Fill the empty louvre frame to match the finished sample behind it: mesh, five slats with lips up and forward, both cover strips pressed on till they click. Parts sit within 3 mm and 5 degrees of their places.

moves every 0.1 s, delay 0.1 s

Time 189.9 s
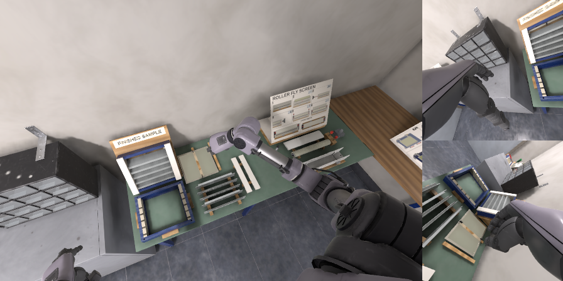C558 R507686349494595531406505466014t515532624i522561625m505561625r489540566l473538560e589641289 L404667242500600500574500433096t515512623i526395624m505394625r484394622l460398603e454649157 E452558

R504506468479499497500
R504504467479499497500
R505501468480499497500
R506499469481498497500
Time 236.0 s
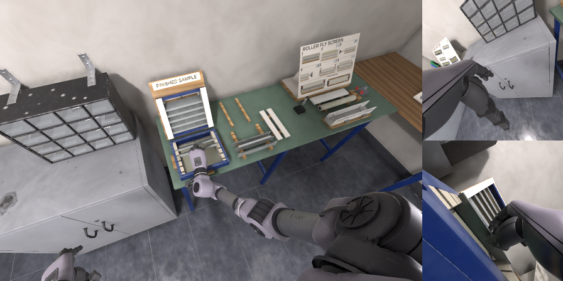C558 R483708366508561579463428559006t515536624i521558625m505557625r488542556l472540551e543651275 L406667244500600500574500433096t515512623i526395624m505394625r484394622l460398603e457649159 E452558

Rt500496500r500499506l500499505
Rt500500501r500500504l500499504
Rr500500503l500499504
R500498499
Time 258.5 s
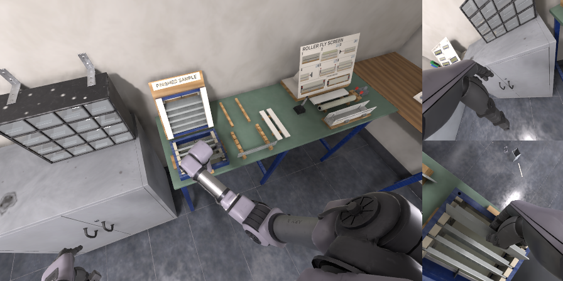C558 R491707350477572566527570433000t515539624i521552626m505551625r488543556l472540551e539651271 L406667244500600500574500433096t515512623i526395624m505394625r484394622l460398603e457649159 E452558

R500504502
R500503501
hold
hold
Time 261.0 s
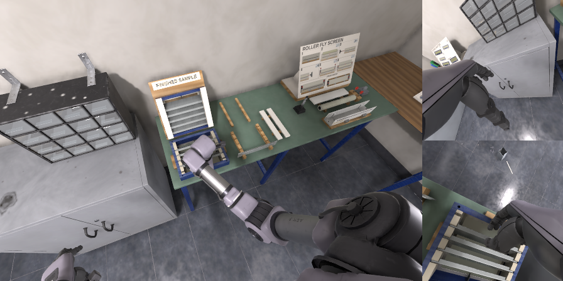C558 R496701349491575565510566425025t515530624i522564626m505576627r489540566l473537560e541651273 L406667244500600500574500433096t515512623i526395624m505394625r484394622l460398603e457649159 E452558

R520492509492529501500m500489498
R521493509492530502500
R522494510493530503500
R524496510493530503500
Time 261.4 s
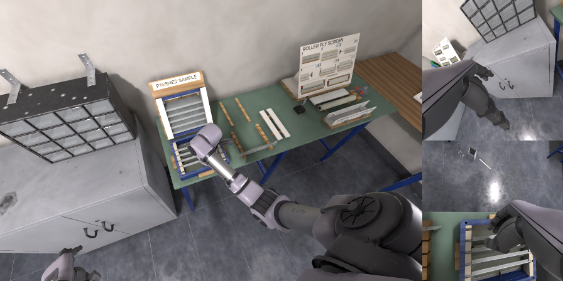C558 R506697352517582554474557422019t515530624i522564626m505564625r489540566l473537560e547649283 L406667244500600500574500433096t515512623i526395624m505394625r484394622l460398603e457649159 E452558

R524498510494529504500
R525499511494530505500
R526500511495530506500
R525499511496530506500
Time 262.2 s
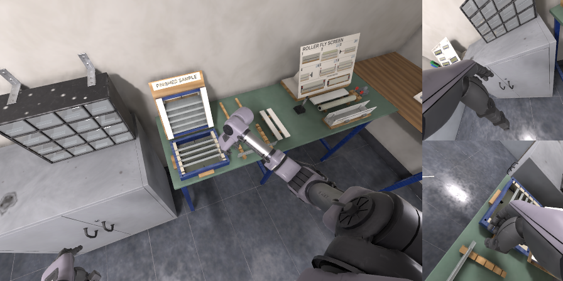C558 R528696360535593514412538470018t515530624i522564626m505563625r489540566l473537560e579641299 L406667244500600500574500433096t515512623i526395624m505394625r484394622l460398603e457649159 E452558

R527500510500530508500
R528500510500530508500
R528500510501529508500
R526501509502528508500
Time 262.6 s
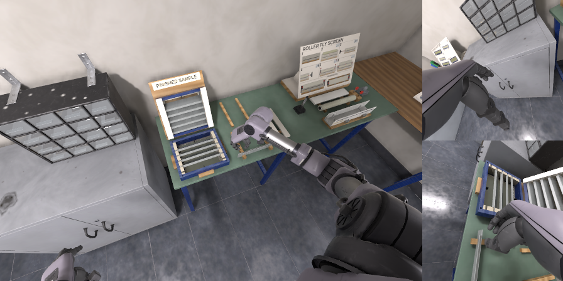C558 R540696364527596498405527513018t515530624i522564626m505563625r489540566l473537560e599631301 L406667244500600500574500433096t515512623i526395624m505394625r484394622l460398603e457649159 E452558

R523502507502527507500
R519503506503525506500
R517504505504524505500
R516504504504522504500
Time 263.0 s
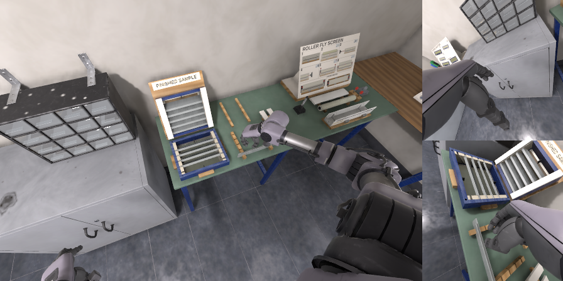C558 R549696367515599492416517551018t515530624i522564626m505563625r489540566l473537560e613620300 L406667244500600500574500433096t515512623i526395624m505394625r484394622l460398603e457649159 E452558

R515504504504522504500
R514504504505522504500
R514505503505522504500
R514505503504521503500
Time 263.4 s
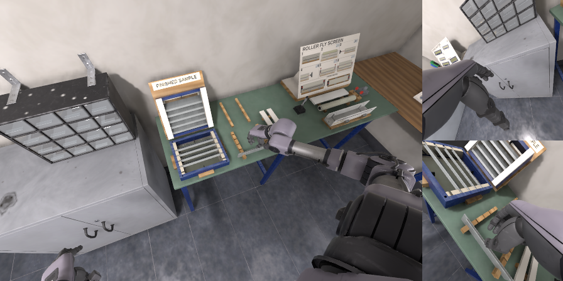C558 R556698369507600495437508577018t515530624i522564626m505563625r489540566l473537560e618618296 L406667244500600500574500433096t515512623i526395624m505394625r484394622l460398603e457649159 E452558

R512503503503518503500
R509503503503514503500
R506503502502510501500
R504501501501506500500
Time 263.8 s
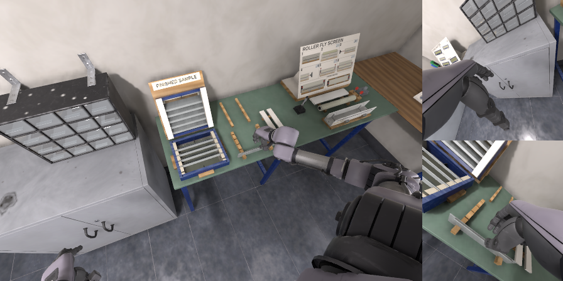C558 R561700371501600499460501591018t515530624i522564626m505563625r489540566l473537560e620620291 L406667244500600500574500433096t515512623i526395624m505394625r484394622l460398603e457649159 E452558

hold
hold
hold
hold
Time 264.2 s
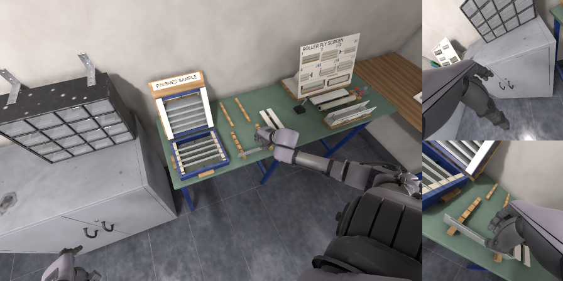C558 R562700371501600500465500594018t515530624i522564626m505563625r489540566l473537560e620620290 L406667244500600500574500433096t515512623i526395624m505394625r484394622l460398603e457649159 E452558

hold
R500503500
R500507499500500501500
R500511498
R501514499
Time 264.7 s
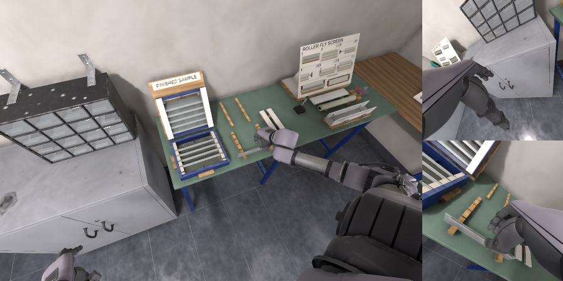C558 R562701371500600500465500594018t515530624i522564626m505563625r489540566l473537560e619622289 L406667244500600500574500433096t515512623i526395624m505394625r484394622l460398603e457649159 E452558

R501515499
R500513500
R500511501
R499510502
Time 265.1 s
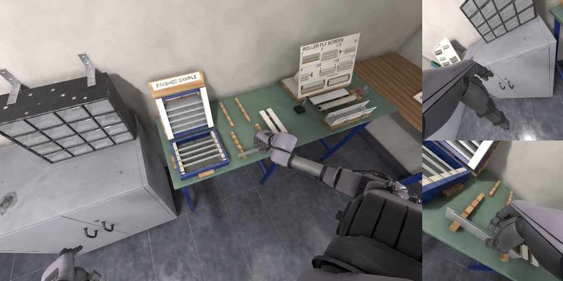C558 R562707370500600500464500593018t515530624i522564626m505563625r489540566l473537560e615627286 L406667244500600500574500433096t515512623i526395624m505394625r484394622l460398603e457649159 E452558

R499507501
R499504501
hold
hold
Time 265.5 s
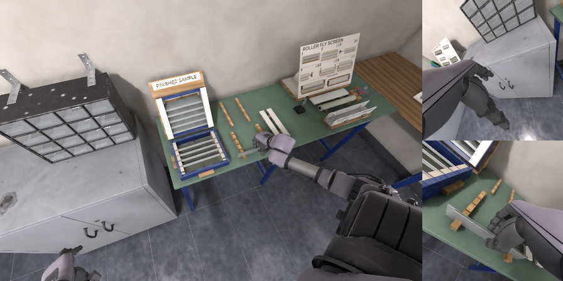C558 R562711371500600500464500593018t515530624i522564626m505563625r489540566l473537560e613631286 L406667244500600500574500433096t515512623i526395624m505394625r484394622l460398603e457649159 E452558

hold
R502500499507498502500i500497500m500499500
R502500498513496505500t500504500i499494500m500495500
R501502496509497504500
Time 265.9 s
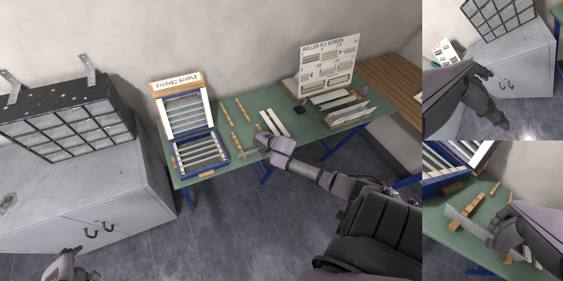C558 R562710372498600507463493593017t515530624i522562626m505563625r489540566l473537560e613631284 L406667244500600500574500433096t515512623i526395624m505394625r484394622l460398603e457649159 E452558

Rt500504500i499494499m500495500
Rt500504500i499494499m500495500
Rt500504500i499494500m500495500
R500500499t500504500m500495500
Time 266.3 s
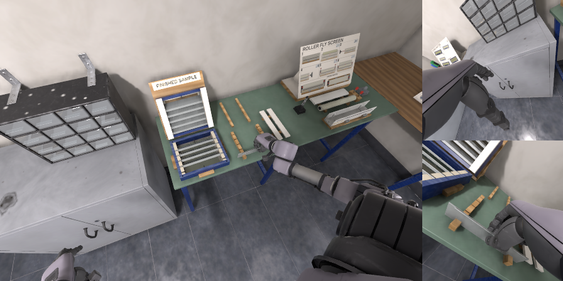C558 R562711371495599512461487591005t515535624i521555625m505556625r489540566l473537560e614631281 L406667244500600500574500433096t515512623i526395624m505394625r484394622l460398603e457649159 E452558

R500499500t500504500i500497500m500495500
R500495500t500501500m500499500
R500490500t501509497i499494498m500497498r500500499l500500499
R500482500t502518492i499489495m500493495r500500497l500500497
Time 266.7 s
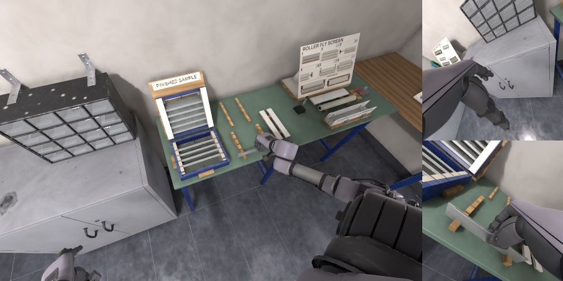C558 R562709371495599512461487591001t515537625i521553626m505553626r489540566l473537560e615630282 L406667244500600500574500433096t515512623i526395624m505394625r484394622l460398603e457649159 E452558

R499474499t503525489i499486494m500489494
R495470497501500500500t503523490r500500497
R489471494503500501500i499486494m500489494r500500497l500500498
R479477488505501502500l500500498
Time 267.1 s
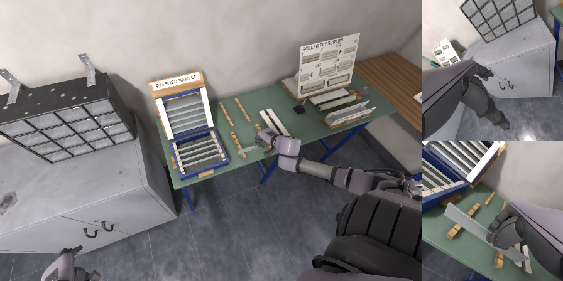C558 R560698370495599513462486591000t515539624i521552625m505552625r489540562l473537557e621622286 L406667244500600500574500433096t515512623i526395624m505394625r484394622l460398603e457649159 E452558

R469485482507502503500r500500497l500500498
R459492476510502505500r500501497l500500498
R453497473513501505500
R450499471515501506500r500501498l500501498
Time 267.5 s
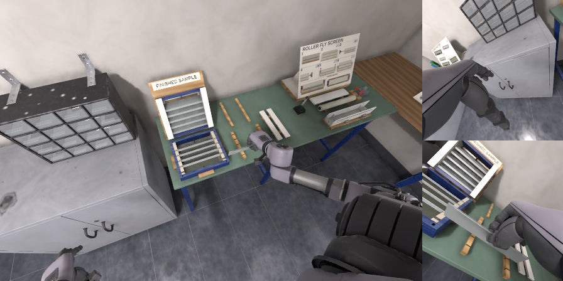C558 R546692362490596526465472589000t515539624i521552625m505552625r488540558l473538554e620627278 L406667244500600500574500433096t515512623i526395624m505394625r484394622l460398603e457649159 E452558

R450500472516501506500
R452501473516501507500
R453502474516500507500r500501499l500501498
R455504475516499506500
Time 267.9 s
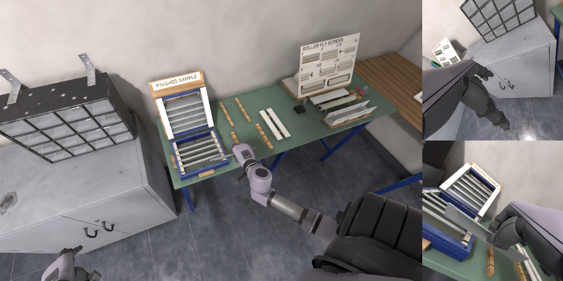C558 R524691351483586549471448580000t515539624i521552625m505552625r488541557l473538553e601645257 L406667243500600500574500433096t515512623i526395624m505394625r484394622l460398603e457649159 E452558

R457507475515498505500
R460510477514498504500
R465512481511499502500
R471513485508499501500
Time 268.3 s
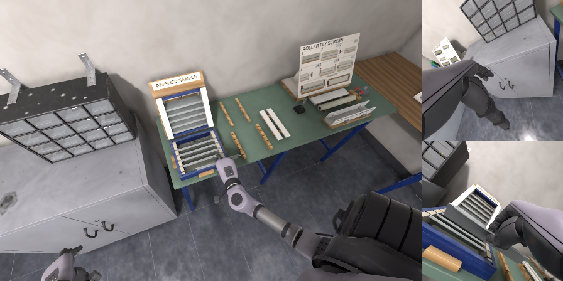C558 R505694341478571567474430566000t515539624i521552625m505552625r488542556l472539551e586651248 L406667243500600500574500433096t515512623i526395624m505394625r484394622l460398603e457649159 E452558

R477513488506499500500
R485511492504499499500
R491507495503499499500
R495504497
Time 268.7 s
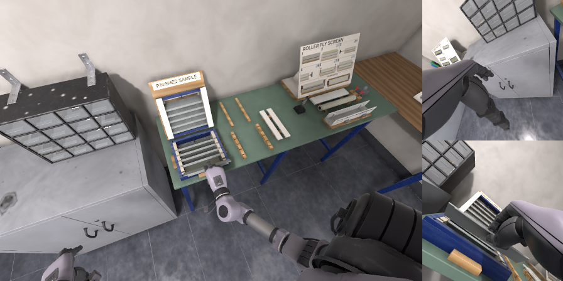C558 R496698336478565573473424560000t515539624i521552625m505552625r488542556l472539551e576654246 L406667244500600500574500433096t515512623i526395624m505394625r484394622l460398603e457649159 E452558

hold
hold
hold
hold
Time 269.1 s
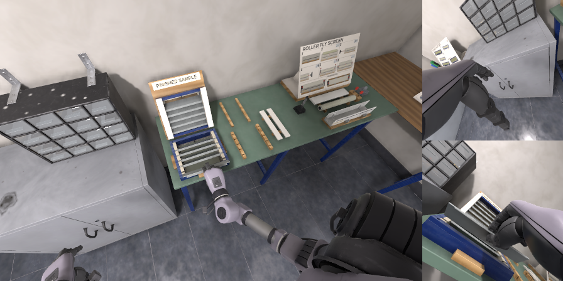C558 R495699336478565573473424559000t515539624i521552625m505552625r488542556l472539551e574654246 L406667244500600500574500433096t515512623i526395624m505394625r484394622l460398603e457649159 E452558

hold
R500501502
R499503504
R498504506
R497505507500500501500
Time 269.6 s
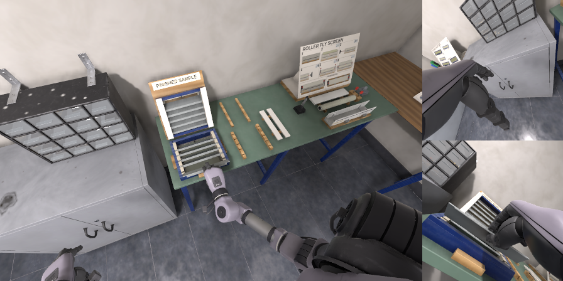C558 R495700337478565573473424559000t515539624i521552625m505552625r488542556l472539551e574654247 L406667244500600500574500433096t515512623i526395624m505394625r484394622l460398603e457649159 E452558

R498506507
R498506506
R498505505
R498505504
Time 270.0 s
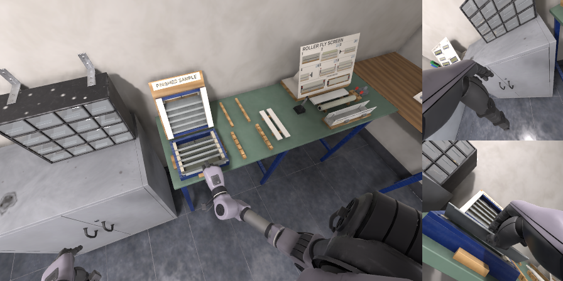C558 R494702339477564573473424559000t515539624i521552625m505552625r488542556l472539551e572654250 L406667244500600500574500433096t515512623i526395624m505394625r484394622l460398603e457649159 E452558

R498505503t504523490i499485494m500490495r500501499l500501500
R498504503500499501500
R499505504499498502500
R500506506499498502500
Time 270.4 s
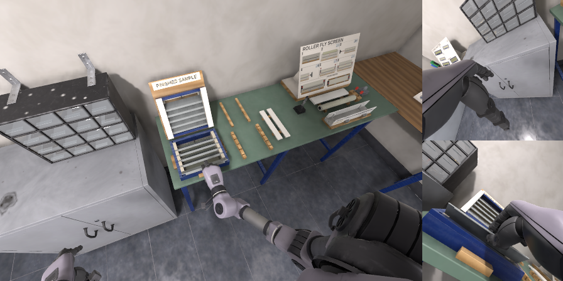C558 R493705341476564573473424559000t515539624i521551626m505551625r488543555l472540551e571655253 L406667244500600500574500433096t515512623i526395624m505394625r484394622l460398603e457649159 E452558

R500506505499498502500
R500504504
hold
hold
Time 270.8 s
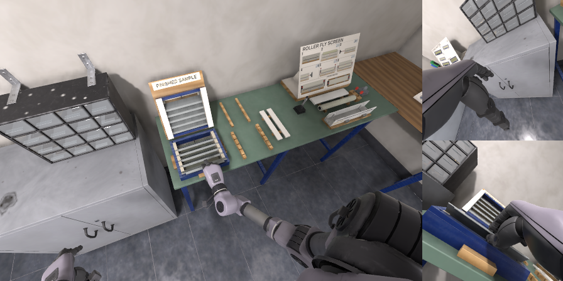C558 R493707343473564571474424559000t515539624i521551626m505551625r488543555l472540551e571655256 L406667244500600500574500433096t515512623i526395624m505394625r484394622l460398603e457649159 E452558

R501501500
hold
Rt503517493i499489495m500493496
Rt501506498i500496499m500497499
Rt500499500i500501500m500501500
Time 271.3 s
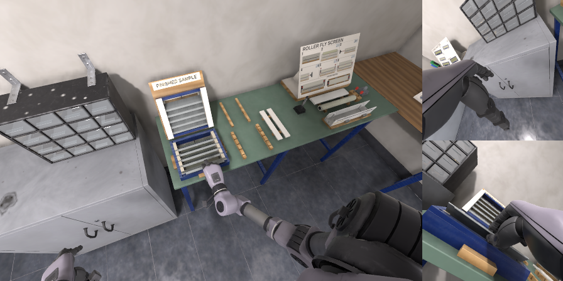C558 R493707343473564571474424559000t515539624i521552626m505552625r488543555l472540551e571655256 L406667244500600500574500433096t515512623i526395624m505394625r484394622l460398603e457649159 E452558

hold
Rt500498500i500500499m500500499
Ri500504500m500501499
Rt500496500i500505500m500503500
